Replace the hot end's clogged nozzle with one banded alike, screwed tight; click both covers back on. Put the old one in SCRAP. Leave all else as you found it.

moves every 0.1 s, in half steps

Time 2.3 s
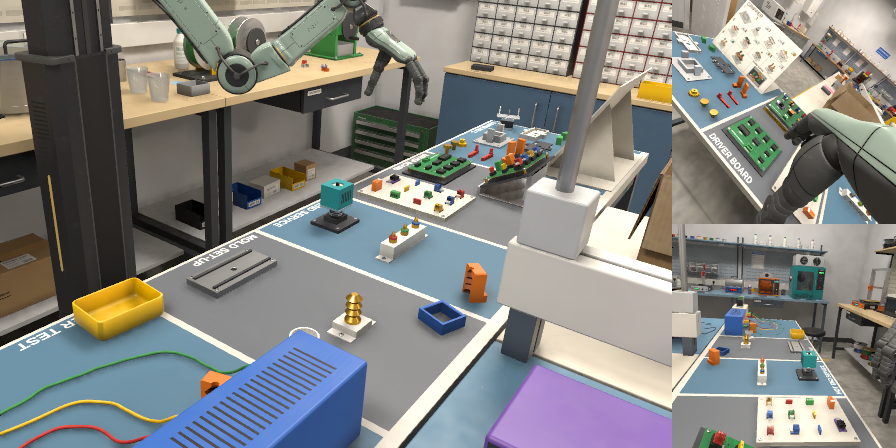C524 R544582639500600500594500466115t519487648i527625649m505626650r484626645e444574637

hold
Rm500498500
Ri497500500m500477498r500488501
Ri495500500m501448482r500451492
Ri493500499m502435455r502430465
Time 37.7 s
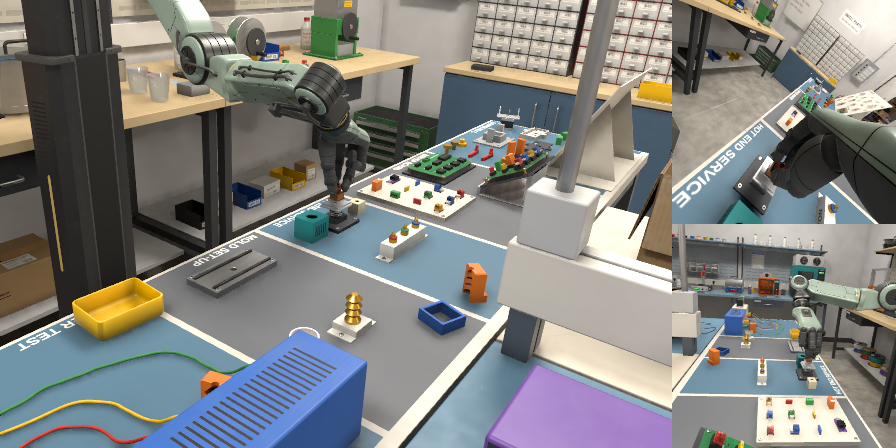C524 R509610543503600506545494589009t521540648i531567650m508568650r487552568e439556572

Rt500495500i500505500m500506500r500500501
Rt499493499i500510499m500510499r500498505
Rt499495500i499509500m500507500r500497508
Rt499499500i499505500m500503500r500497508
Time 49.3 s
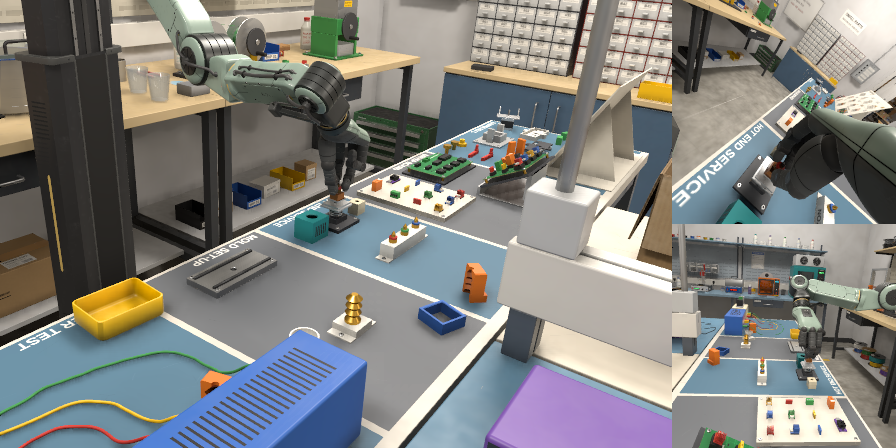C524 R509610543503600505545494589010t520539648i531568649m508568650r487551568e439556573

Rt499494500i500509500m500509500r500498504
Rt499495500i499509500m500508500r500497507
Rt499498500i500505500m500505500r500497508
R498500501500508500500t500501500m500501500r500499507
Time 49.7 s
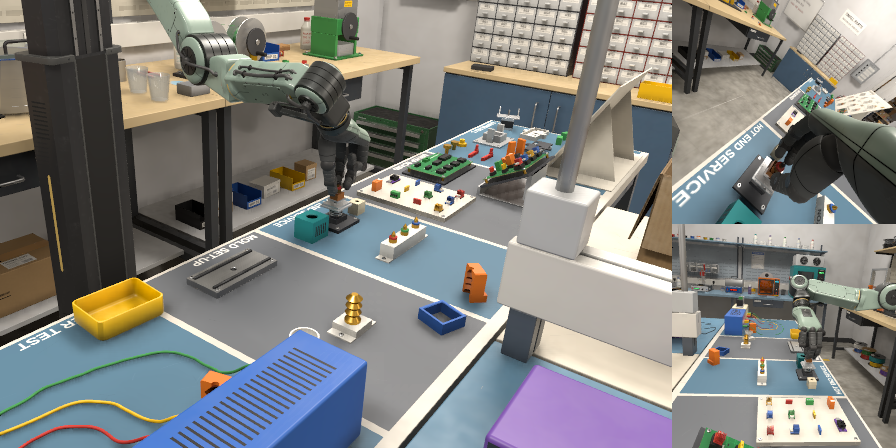C524 R509609543503600505546494589023t519534648i531577650m508577650r487548575e439556573

R498500501500532500500r500500505
R498500501500552500500
R499498503500560500500
R499500503502566499500r500500501
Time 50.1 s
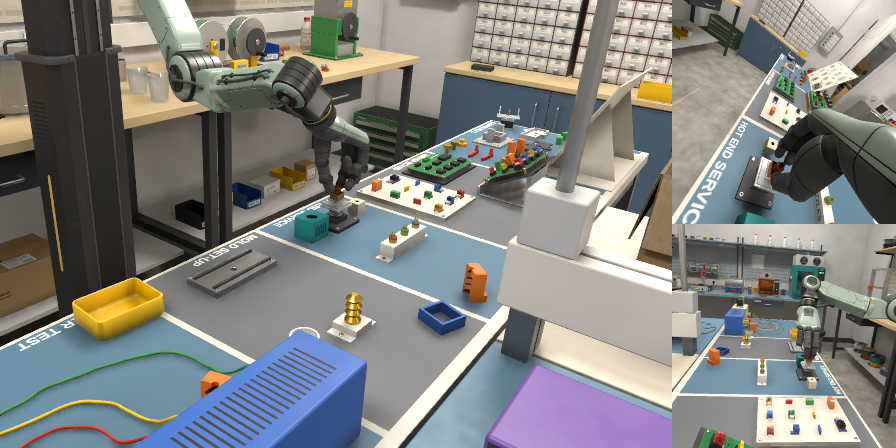C524 R509609543504600504576494564022t520535648i531577650m508576650r487548579e431566579

R499502503502574499500
R501502502500578500500
R501500502498576501500
R499500503498576501500
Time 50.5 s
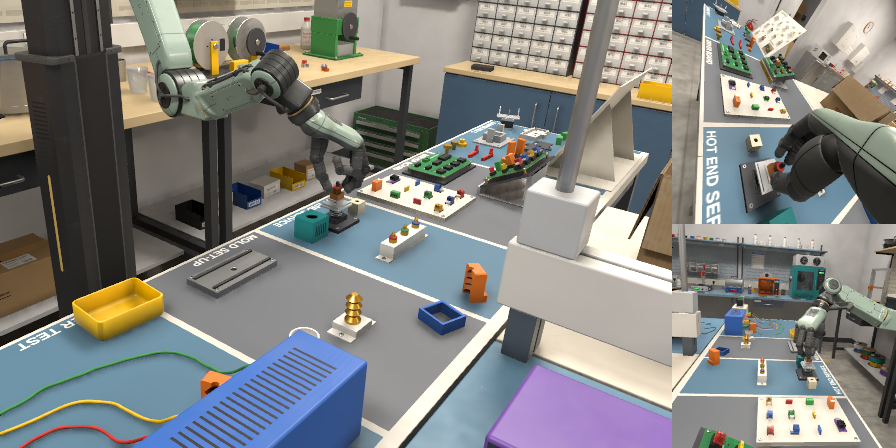C524 R509609543505600501599495511022t520536648i531577650m508576650r487548580e421579591

R501500502499576498500
R501500502499572498500
R501502502498568501500
R501502502498566501500
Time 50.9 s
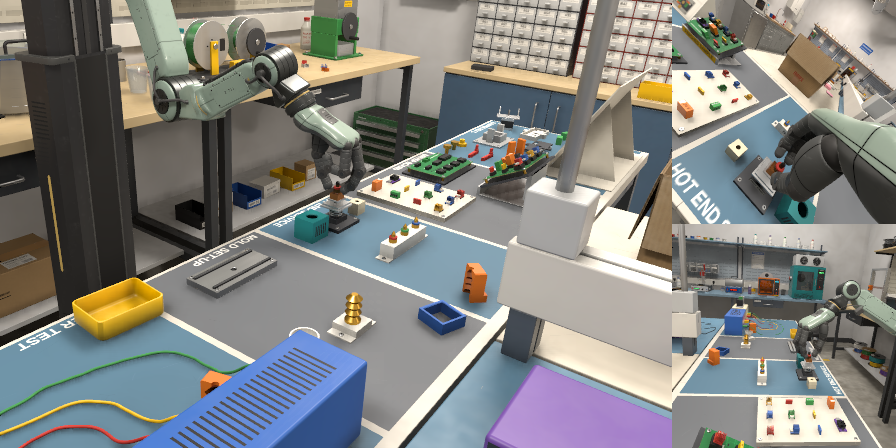C524 R509609543506600498590494458022t520536648i531577650m508576650r487548580e415585603

R503502501498566501500
R503502501499568503500
R503502501499568503500i500499500m500498500
R501502502498568501500t500503500i500496500m500495500
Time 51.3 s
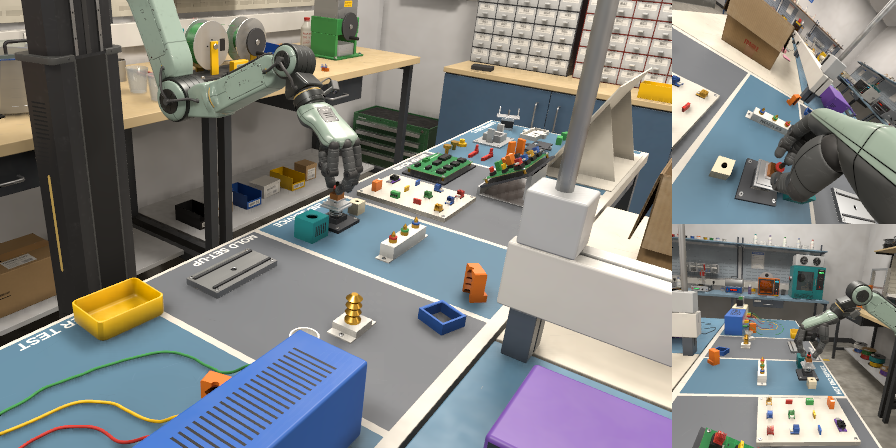C524 R509609543504600495558494418021t520536648i531576650m508575650r487548580e417586609

R503502501499568503500
R503500501501570502500i500496500m500495500
R503500501501576502500t500503500i500496500m500495500
R503502501499580503500i500496500m500495500
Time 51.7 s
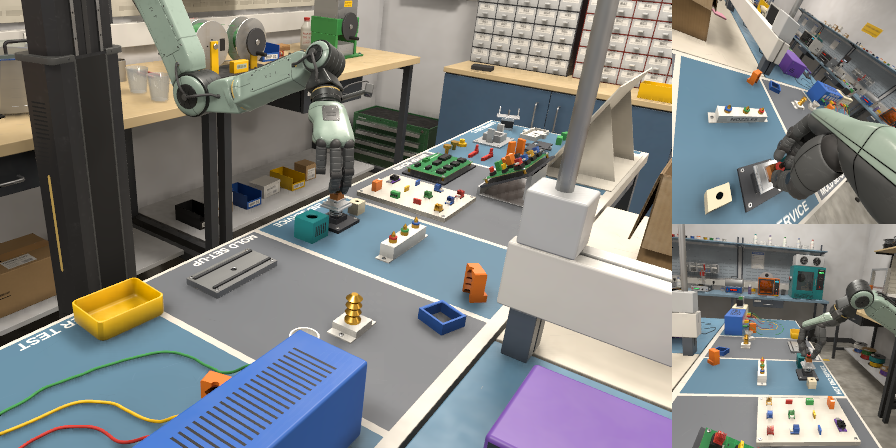C524 R509609543502600494505494400011t520539648i531571650m508569650r487548580e426583610

R504500500500582504500t500503500i500496500m500495500
R504500500501582504500t500498500i500496500m500495500
R502498499501574502500i500496500m500500499
R501498502501540502500i499495500m500500499
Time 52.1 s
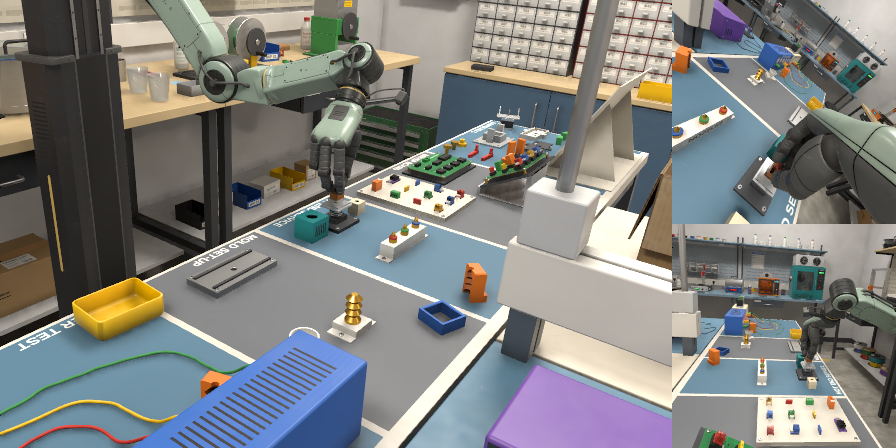C524 R509609543499600494452494413010t520538648i531566650m508568650r487548580e442573607

R501500502501500504500i499495500
R499500503501460504500t500503500i499499500m500497499
R499500503501430502500t501509498i499498498m500494498r500501497
R499500503500420500500t501513497i499495497m499492497r500500496
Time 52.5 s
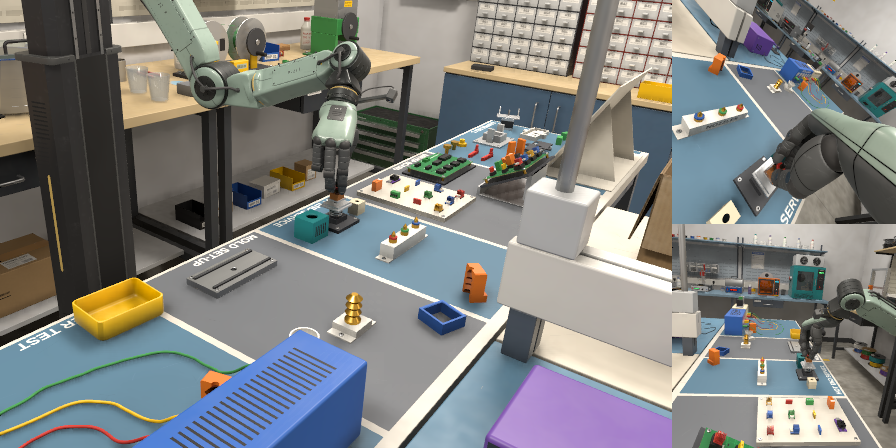C524 R509610543499600494485494401007t520540648i531566650m508566650r487549578e436577609

R499500503500420500500t501512496
R498498501499420498500t500511497i498492497m499493497r500500497
R498498501499422498500r500500497
R498498501500426500500t499510497r500500497
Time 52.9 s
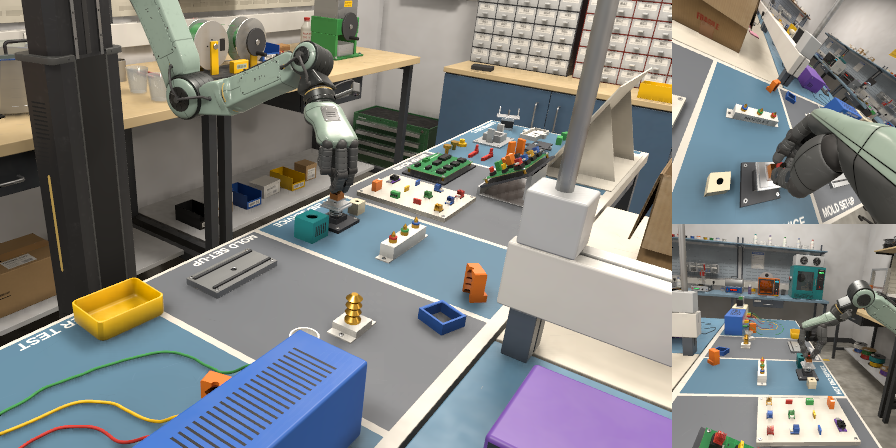C524 R509610543502600494542494410004t521542648i531566650m507565649r487549574e421584611

R499498498500428500500t498510497r500501497
R499500498501430497500r500501497
R497498499501432497500
R499498498500430500500t498511497i499493498r500501497
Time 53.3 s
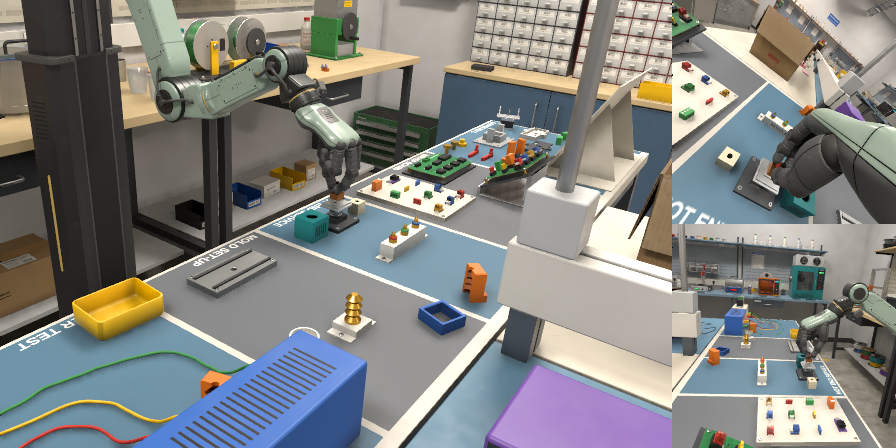C524 R509610543505600497586494449004t521541648i531565650m507565649r487550570e415586606

R499500498500430500500
R499498498502432499500
R499498498502430499500r500501498
R499500498502426499500
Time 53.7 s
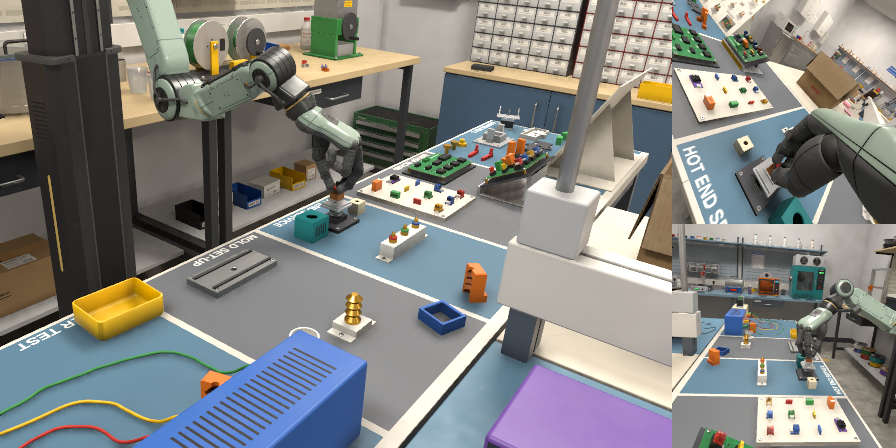C524 R509609543506600499600494493004t521541648i531565650m507565649r487551568e416583599

R499500498502424499500
R499500498502424499500
R501500497500422500500
R501498497501420502500t497511496
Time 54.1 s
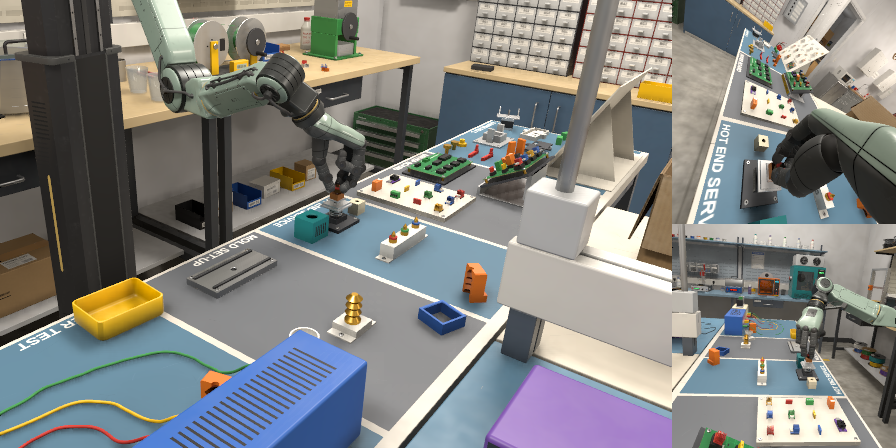C524 R509609543505600503583494555004t521541648i531565650m507565649r487551567e427571583

R501498497503424501500
R501500497503432501500
R501498497500436500500t497510497i498495498
R502498499500450500500t499505499i499497499m500497499
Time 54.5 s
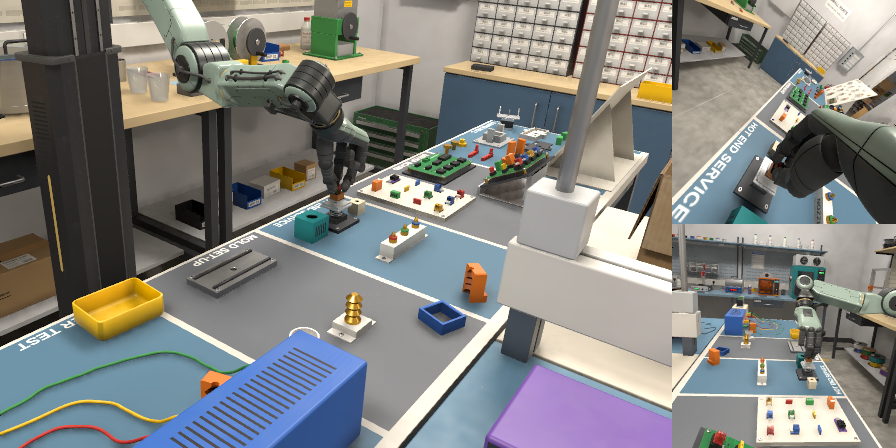C524 R509609543504600505553494585004t520541648i531565650m507565650r487551567e435561575

R502498499501472502500t500499500i500499500m500499500
R502498499501488502500i501500500m500501500
Rt500499500i500501500
Rm500502500
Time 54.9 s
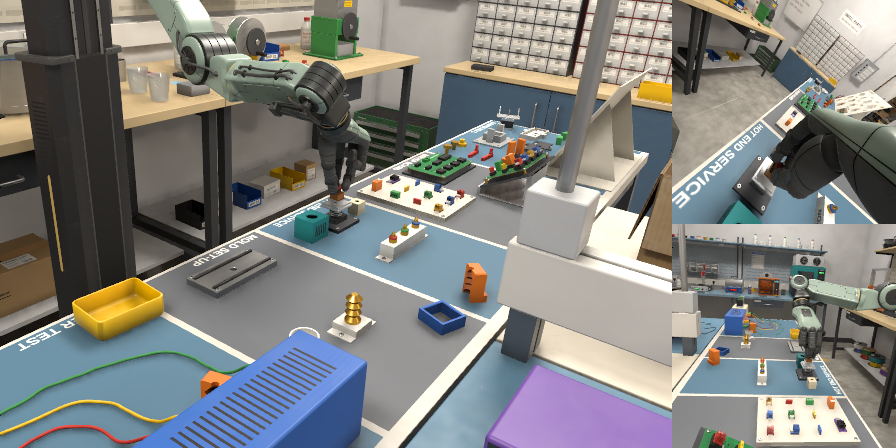C524 R509609543502600506545494589008t521539648i532567650m507566650r487551567e439556572

Rt500499500i499502500m500502500
Rt499495500i500506499m500507500r500499501
Rt499493500i500511499m500511500r500498506
Rt499495500i499510499m501508500r500498509
Rt499499500i499505500r500498509
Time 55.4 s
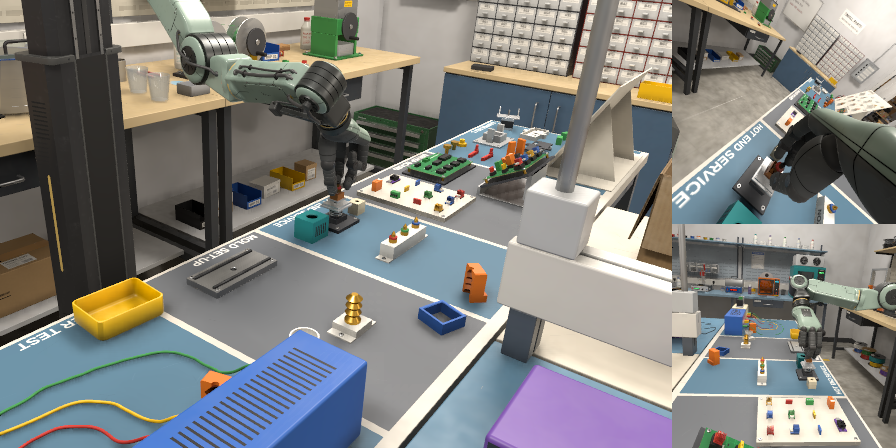C524 R509609543502600506545494589024t520533648i531576649m507576650r487549573e439556572

R498500501500516500500r500499506
R498500501500542500500t500502500i500498501r500500504
R498502501500556500500t500502500
R498500501499562498500
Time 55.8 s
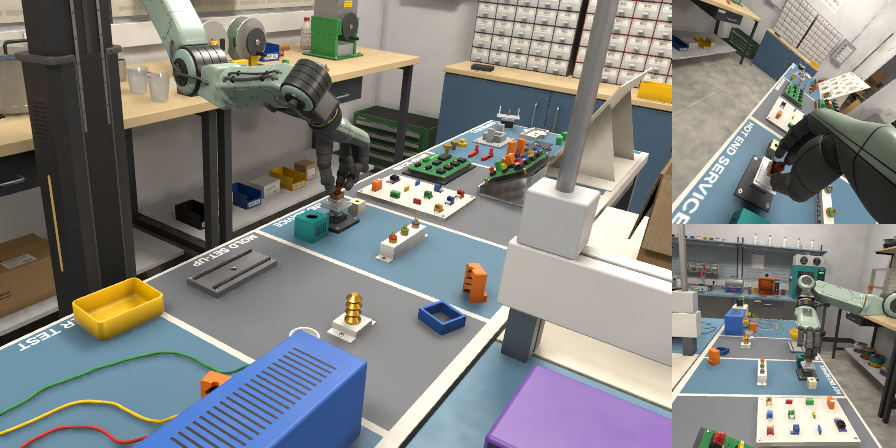C524 R509609543503600505567494574022t520535648i530576650m508576650r487549579e433564577

R499500503499570498500
R499500503500576500500
R499500503500576500500
R501502502500576500500
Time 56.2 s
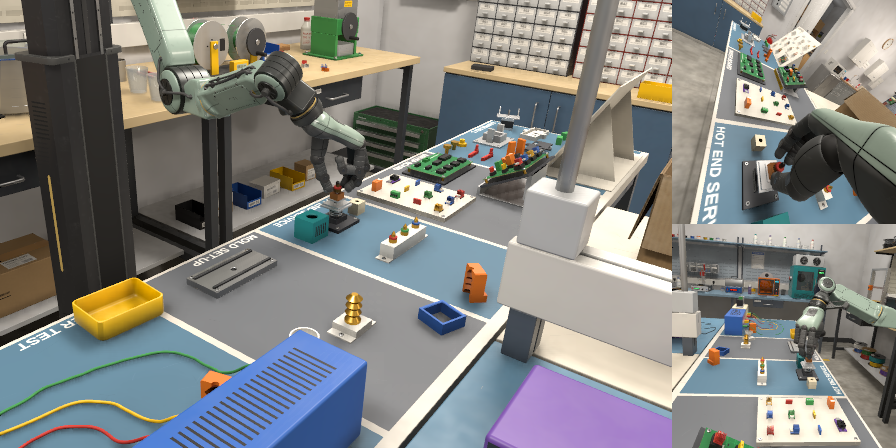C524 R509609543505600502596494527021t520536648i530576650m508576650r487549580e422577589

R501502502500576500500
R501500502497574499500
R501500502498570501500
R501502502498568501500
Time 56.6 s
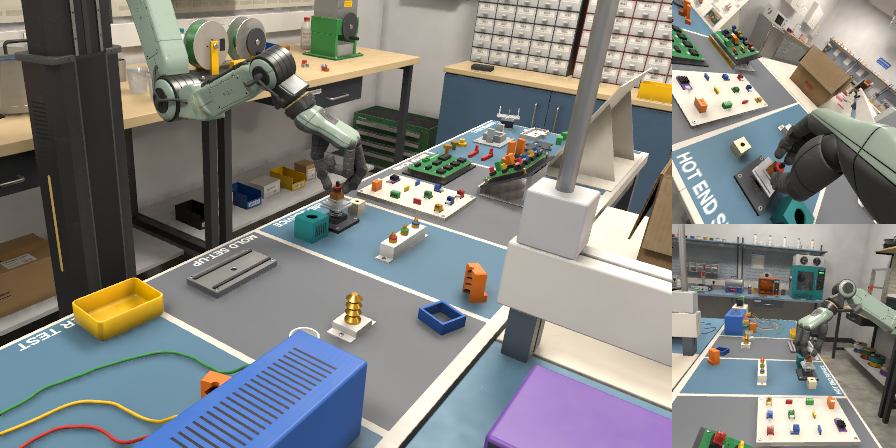C524 R509609543506600499596494471021t520536648i530576650m508576650r487549580e416584602

R501502502498566501500
R501502502498566501500
R503500501500568500500t500499500i500499500
R503502501501568502500t500503500i500495500m500496500
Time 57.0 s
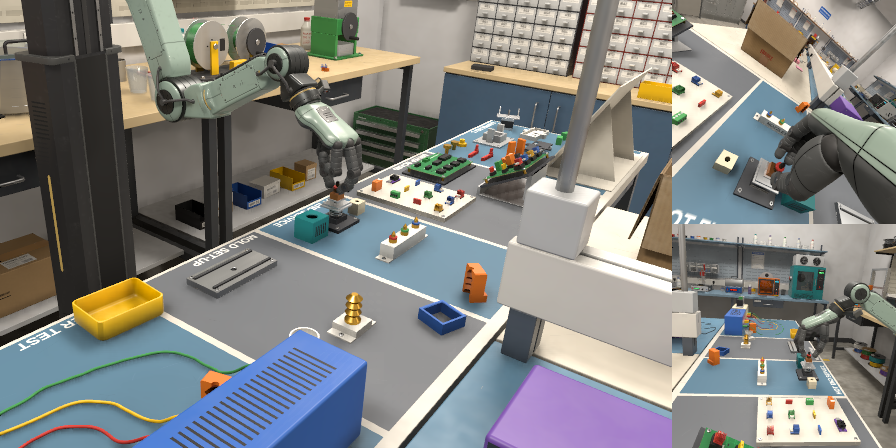C524 R509609543505600496569494428021t520536648i530576650m508576650r487549580e416586609

R503502501499568503500t500504500i500494500m500495500
R503502501499570503500i500494499m500495500
R503502501499574503500t500504500i500494499m500495500
R503502501499578503500t500503500i500494500m500495500
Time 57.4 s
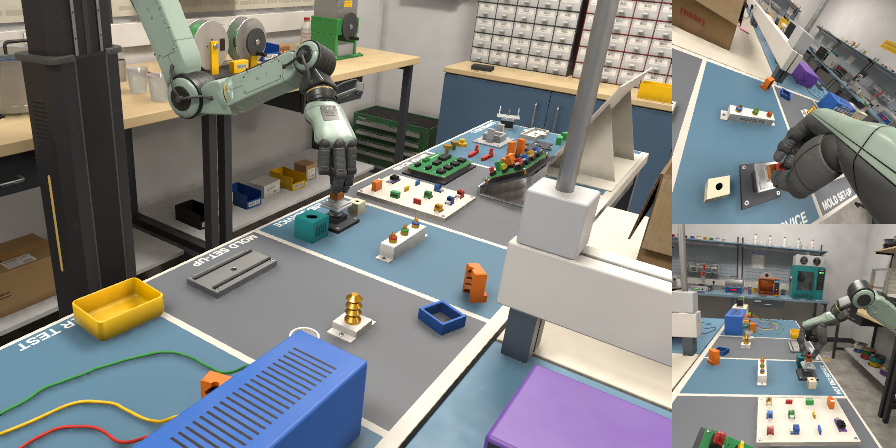C524 R509609543502600494522494403011t520539648i531569650m508571650r487549580e424583611

R503500501501580502500t500499500m500495500
R502500499501582504500i500501500m500495500
R502502499501584504500t500504499i500499499m500498499
R501500502501562504500t501510498i499496498m500497498r500500497
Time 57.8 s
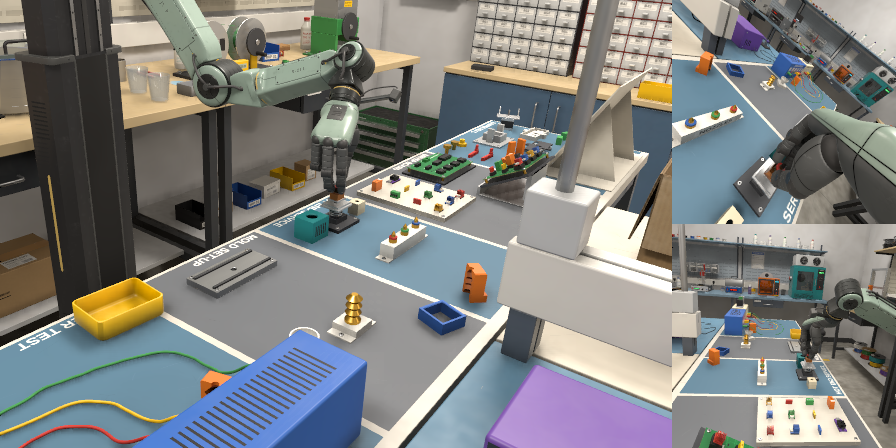C524 R509609543499600494460494408009t519538649i531567650m508567651r487549580e440574607

Rt502516496i499493498m499495497
R499498503501482502500m499493496r500500496
R498498501501444502500t501511497m499493497r500500497
R496500501501424502500t501509497i499495498m500494497r500500497
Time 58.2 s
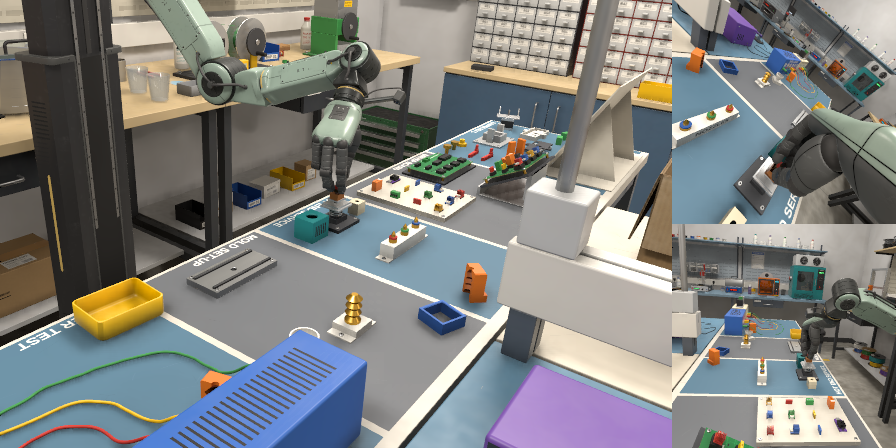C524 R509609543498600494469494405005t520542648i531565650m508567650r487549575e438575608

R498500501500420500500t500511497m500494497r500500497
R497500499500420500500t500512496i498493497r500501497
R497500499499422498500t500513496m500493497r500501497
R497498499499426498500r500501497
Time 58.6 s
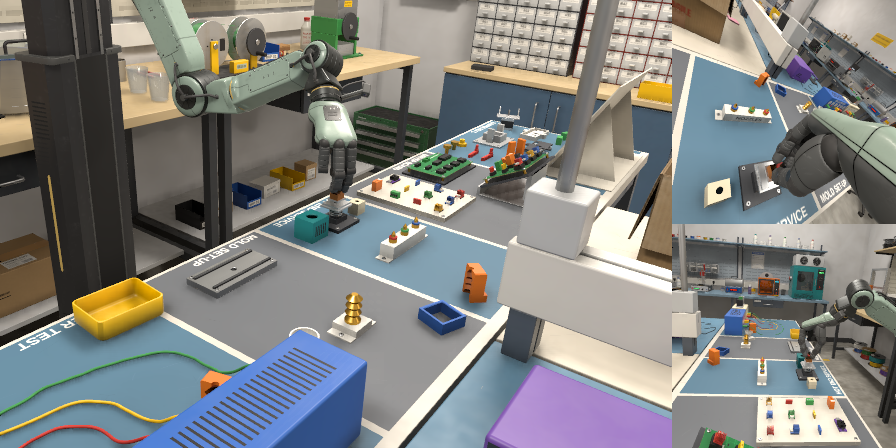C524 R509609543501600494528494404005t520542648i531565649m508567650r487550572e423584611

R497498499500428500500r500501497
R499500498500430500500
R499500498501430497500r500501498
R499498498501430497500
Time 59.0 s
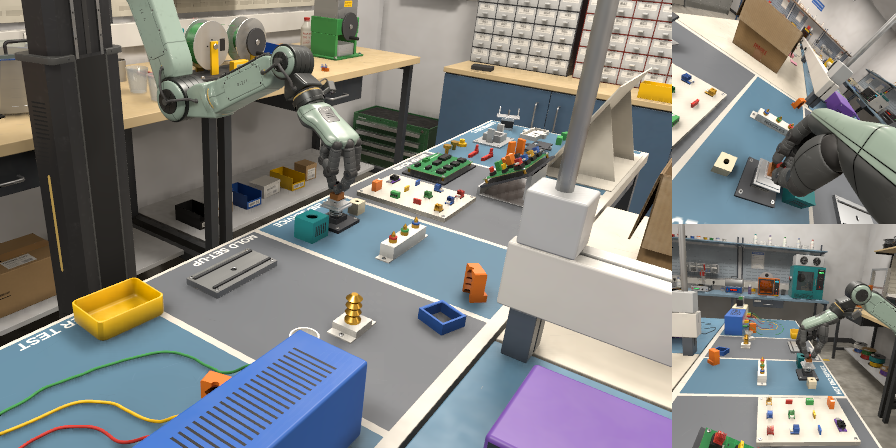C524 R509609544504600496573494432005t520541648i531565649m508567650r487551569e416586608

R499498498502432499500
R499500498502432499500
R499500498502430499500
R499500498500428500500
